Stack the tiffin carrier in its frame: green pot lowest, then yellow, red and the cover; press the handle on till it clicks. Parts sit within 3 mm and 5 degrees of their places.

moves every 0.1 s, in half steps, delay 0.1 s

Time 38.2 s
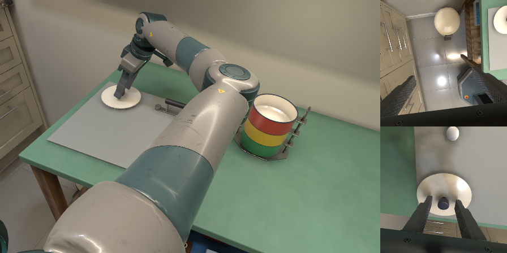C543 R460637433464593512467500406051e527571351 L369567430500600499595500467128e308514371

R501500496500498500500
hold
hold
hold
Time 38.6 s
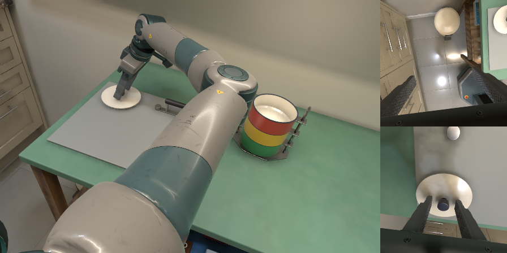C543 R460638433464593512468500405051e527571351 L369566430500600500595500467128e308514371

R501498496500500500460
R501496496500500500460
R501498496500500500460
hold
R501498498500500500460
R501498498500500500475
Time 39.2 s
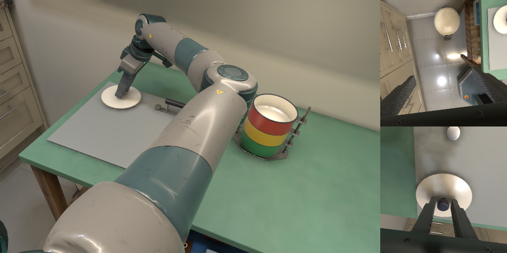C543 R460638433464593512468499405025e527571351 L369566430500600500595500467128e308514371

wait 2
R501484498
R501460498
R501424496
R507390494
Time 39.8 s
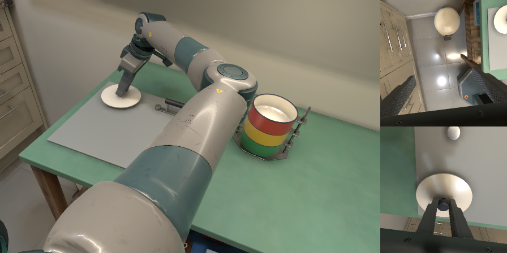C543 R460637433464593511468499405024e527570351 L369566430500600499595500467128e309514371

R514362493
R526350489500502500500
R541350484
R561356477500502500500
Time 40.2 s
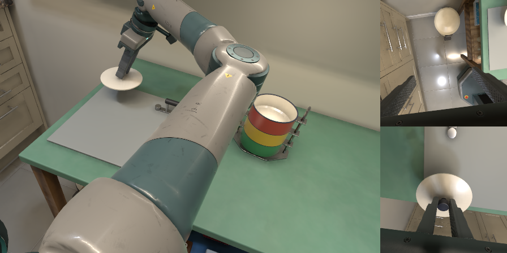C543 R462616433465593512468500405024e529559351 L369566430500600499595500467128e308514371

R586372470500502500500
R608394462500504500500
R628424455500506500500
R641452451
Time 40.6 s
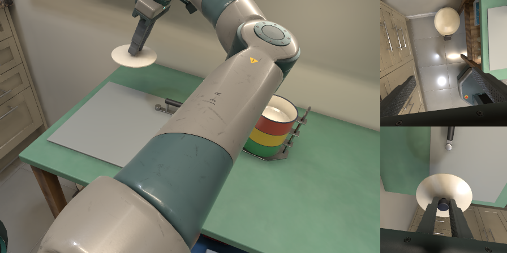C543 R475593428465593513466500406024e537547345 L369566430500600499595500467128e309514371

R648474450499504502500
R650488449500504500500e580502431
R651494447500506500500e576502429
R651494447500506500500
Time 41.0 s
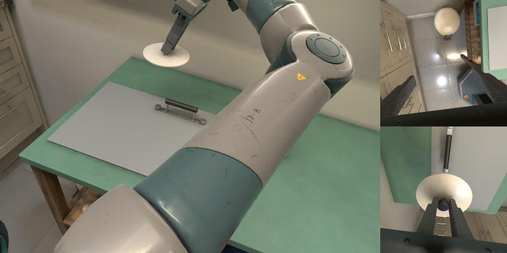C543 R499587420465593514463500407024e552546333 L369566430500600499595500467128e308514371

R652496445498506499500
R653496447498506499500
R653496447498506499500
R650496449500506500500
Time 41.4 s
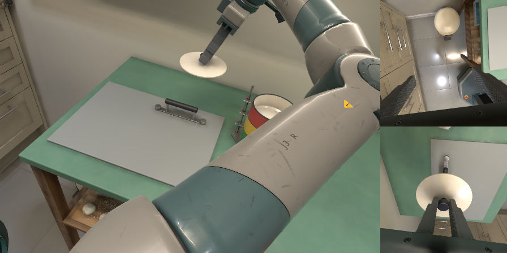C543 R525587411465593515460500408024e563547320 L369566430500600500595500467128e308514371

R651496447500506500500
R651496447501506498500
R646498449501506498500
R638500452
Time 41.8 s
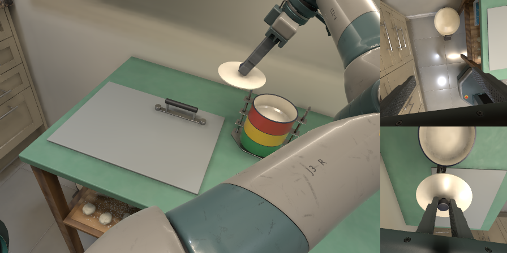C543 R548587404465592516457499410024e571548310 L369566430500600500595500467128e308514371

R616504458500504500500
R589508467
R556510479
R528506490499502497500
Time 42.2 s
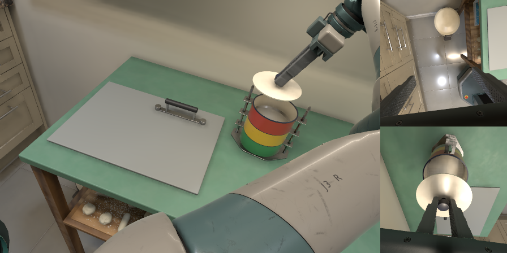C543 R573587395465592517455500411024e574548305 L369566430500600500595500467128e308514371

hold
hold
hold
hold
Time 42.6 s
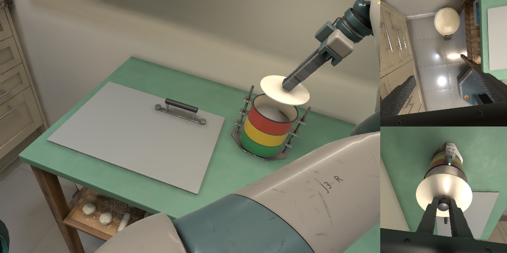C543 R577588394467593517454499411024e574549305 L369566430500600500595500467128e308514371

hold
R494498498
Re497494503
hold
R499496497
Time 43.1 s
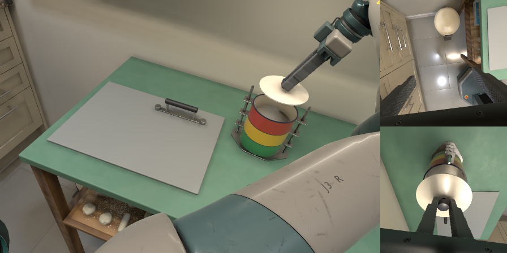C543 R576589394467593517454499411024e574548304 L369566430500600500595500467128e308514371

hold
hold
R499520497
R499544497
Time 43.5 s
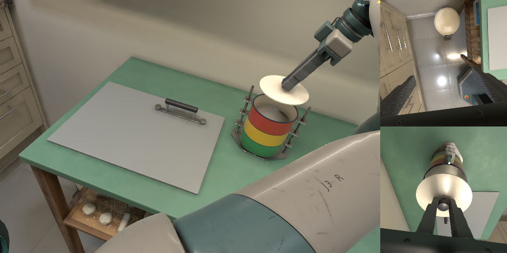C543 R576588394467593517454500411024e574548304 L369566430500600500595500467128e308514371

R500564496
R499566497
R499556497
R499540497
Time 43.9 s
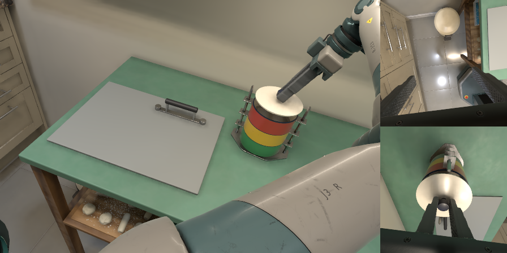C543 R576599394467593517454499411024e575552303 L369566430500600500595500467128e308514371

R499522497
R499508497
hold
hold
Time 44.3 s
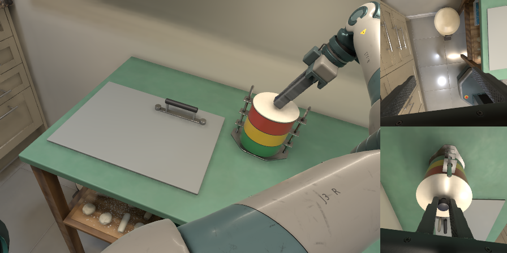C543 R576603394467593517454500411024e576555302 L369566430500600500595500467128e308514371

hold
R499498497500500500521
hold
hold
hold
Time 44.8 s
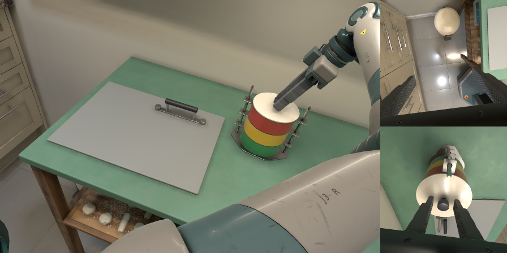C543 R576604394467593517454500411045e576555302 L369566430500600500595500467128e308514371

R495484496
R491460494501500496500
R467442497504498491500
R428440503507496483500
R389452509509496478500
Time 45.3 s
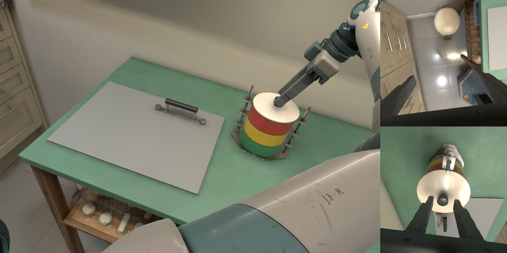C543 R575599394468593517454501411045e576553301 L369566430500600499595500467128e308514371

R363466514509494473500
R353478516509494473500
R350484519509494473500e478474539
R351490522508494475500e468468552
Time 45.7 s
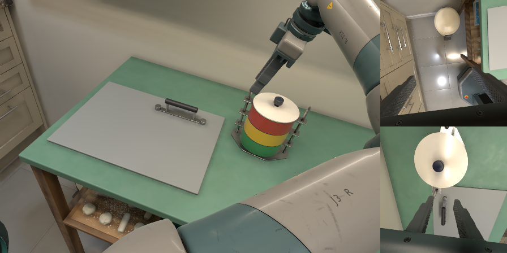C543 R557593396480596521457511410045e576549300 L369566430500600500595500467128e308514371

R351498522508494475500
R356516526508494475500
R364538533508496475500
R385568540506496479500
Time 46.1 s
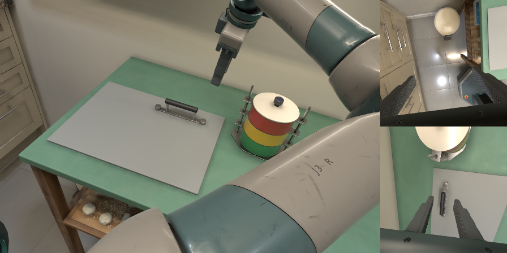C543 R529592401497597526463523410045e570544310 L369566430500600499595500467128e309514371

R408598545505496483500
R438616546504496489500
R466624542503498493500
R488610536
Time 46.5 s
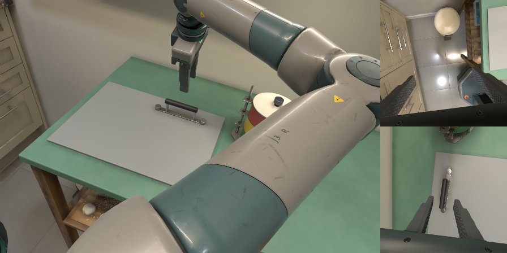C543 R512607409508596528468529410045e561548324 L369566430500600500595500467128e309514371

R498590525
R504558517503500499500
hold
hold
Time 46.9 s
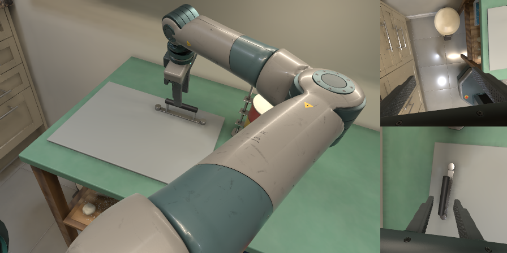C543 R510624414509595529469530410045e557557329 L369566430500600500595500467128e308514371

R501500498
hold
hold
hold
hold
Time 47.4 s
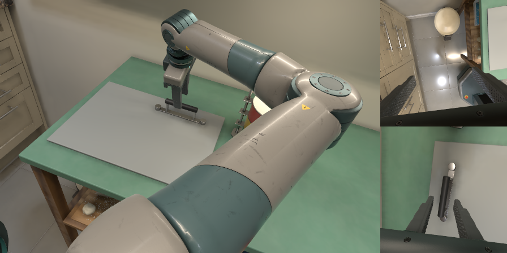C543 R510625415510595530469531410045e557558329 L369566430500600500595500467128e308514371

R503498497
R505498498
hold
hold
hold
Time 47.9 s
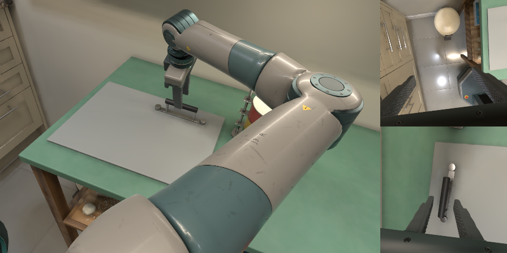C543 R511625415510595530469531410045e558558328 L369566430500600500595500467128e308514371

R501512503e496504505
R503530508e492514510
R504548512e491524511
R506556513
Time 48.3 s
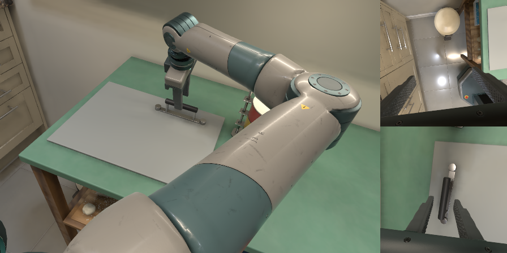C543 R511628416510595529469531410045e557558329 L369566430500600500595500467128e308513371

R506550513
R504540510
R504522506
R502508501500500500500
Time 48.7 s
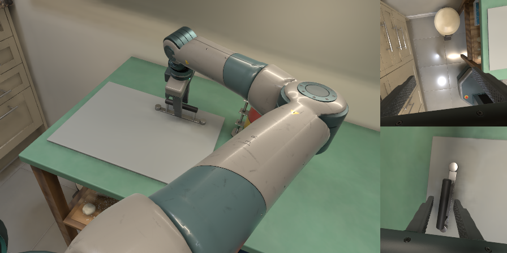C543 R512637418510595529469531410045e556563330 L369566430500600499595500467128e308513371

R501500498
hold
hold
R501498498500500500460
R501498498500500500460
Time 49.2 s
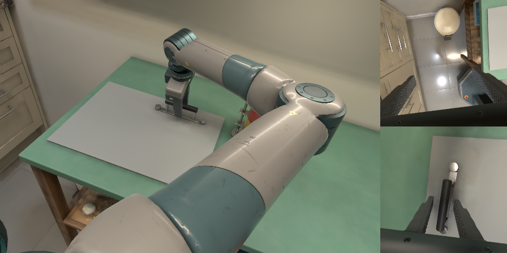C543 R512637418510595529469531410045e556564331 L369566430500600500595500467128e308513371

R501498498500500500469
hold
R501484498
R501458498
R501420498
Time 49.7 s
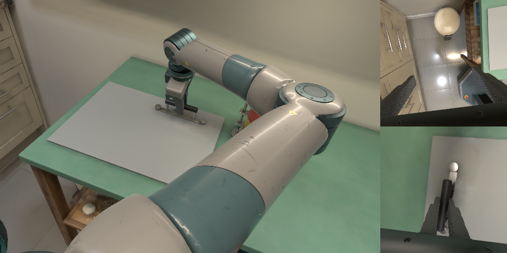C543 R512637418510595529469530410017e556564331 L369566430500600499595500467128e308513371

R501384498
R504360495
R509344495
R529344488
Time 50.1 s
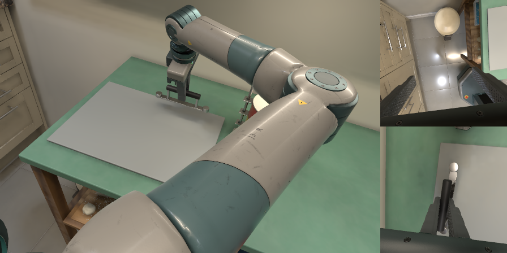C543 R512621419510595529469531410017e556555330 L369566430500600499595500467128e308513371

R554352479500504500500
R589376467500506500500e530438452
R616404458500508500500
R639436450500508500500
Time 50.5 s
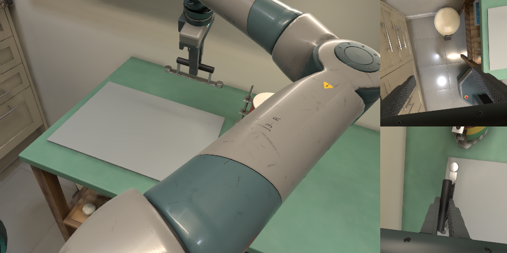C543 R517598417510595529468531410017e559543325 L369567430500600499595500467128e308513371

R649464446500510500500
R654482446500510500500
R656492444501510498500
R651496447501510498500
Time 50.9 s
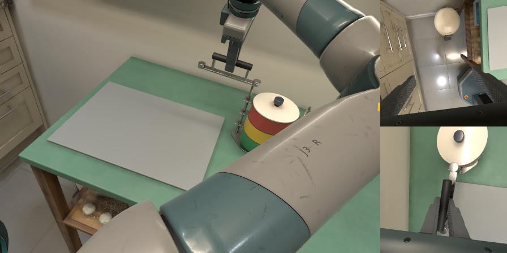C543 R544588407511595528463531412017e568541311 L369566430500600500595500467128e308514371

R644498448501510498500
R624498455500510500500e527508450
R597498464e518500460
R564498476e510498476
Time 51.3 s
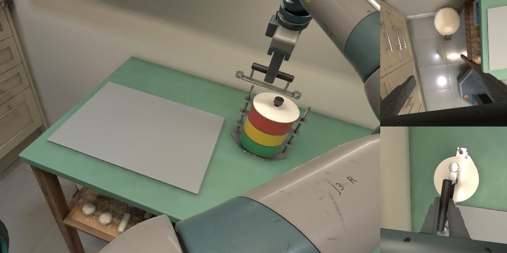C543 R566588400513595528459531414017e576543299 L369566430500600500595500467128e308514371

R531498487499502497500e503502493
R511496494
R501496498
hold
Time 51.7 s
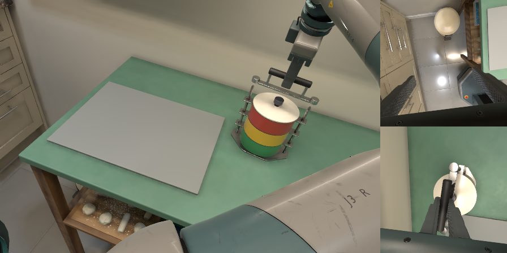C543 R577588396514595527457531415017e577543295 L369566430500600500595500467128e308514371

hold
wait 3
R496496499
hold
hold
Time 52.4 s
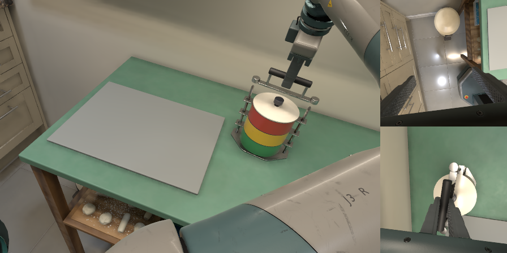C543 R577588396514595527457530415017e577543295 L369566430500600500595500467128e308513371

hold
R497508497502502501500
R497518497
R498526495
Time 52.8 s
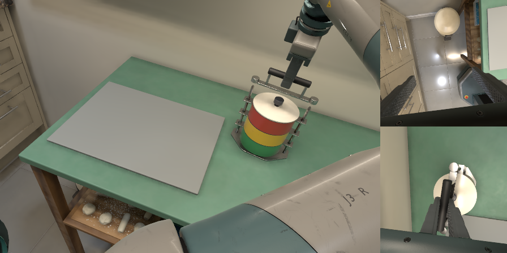C543 R577588396514595527456531415017e577543295 L369566430500600500595500467128e308513371

R499524497
R499524497
R499524497
R499524497
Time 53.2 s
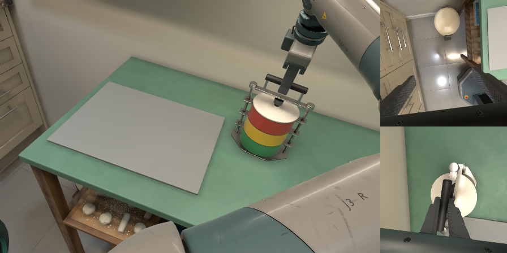C543 R577593396514595528456531416017e578546294 L369566430500600500595500467128e308513371

R499528497
hold
hold
R497518497
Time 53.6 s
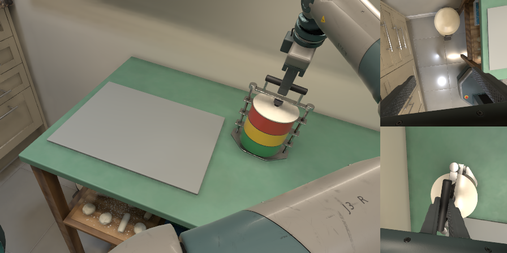C543 R577594396515595529456533416017e578547294 L369566429500600500595500467128e309513371

R497508497
R497500497
R498492495
hold
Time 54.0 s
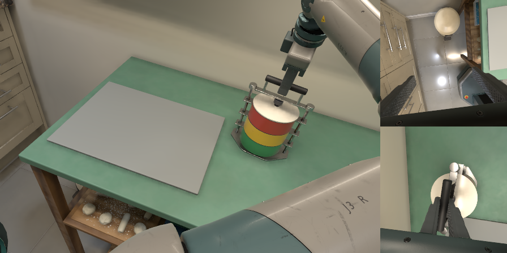C543 R577594396515595528456532416017e578547294 L369567430500600499595500467128e309514372

hold
R497490497
hold
hold
R497494497500500500529
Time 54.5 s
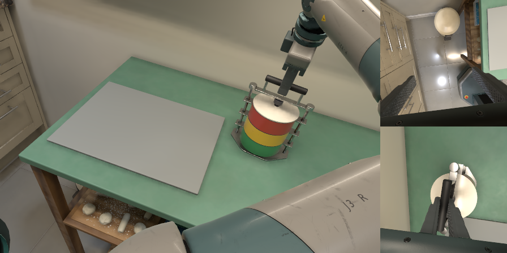C543 R577594396514595528456531416017e578546294 L369566430500600500595500467128e308513371

R497492497
R494472489
R489448478
R481420456
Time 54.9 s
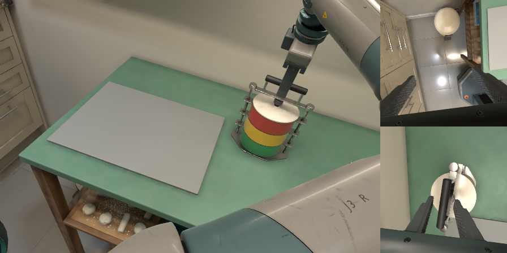C543 R576591395514595528456532416046e578546294 L369566430500600500595500467128e308513371

R473410429
R463422399e516470433
R458446380
R462468385
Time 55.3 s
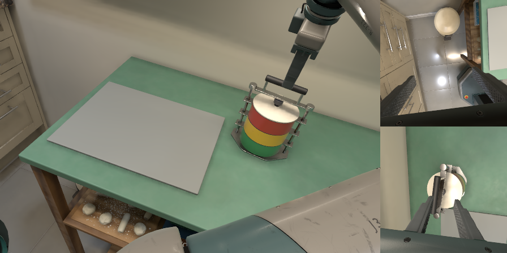C543 R571577383515595529456532416046e580541287 L369566430500600499595500467128e308513371

R469480406
R481488441
hold
hold
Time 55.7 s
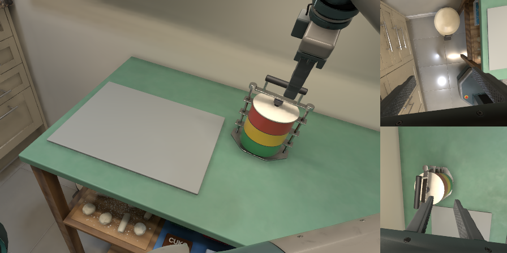C543 R567573368515595529456532416046e583540275 L369566430500600500595500467128e309514371

R497500497
hold
hold
hold
